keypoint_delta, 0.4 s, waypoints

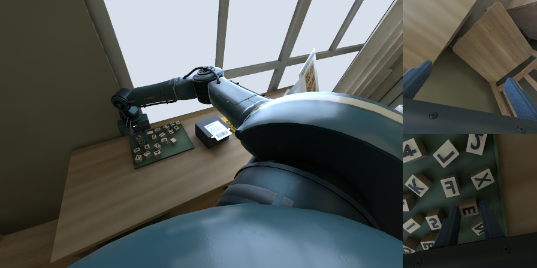R -263 486 444, 0 100 0, -91 0 -42, 30. L -507 247 124, 0 100 0, -65 0 -76, 110. Base. Head -50 45. Camera 1297, 0 71 71, 100 0 0

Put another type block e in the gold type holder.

R500501501472501485527500510 L500500500 B500500500
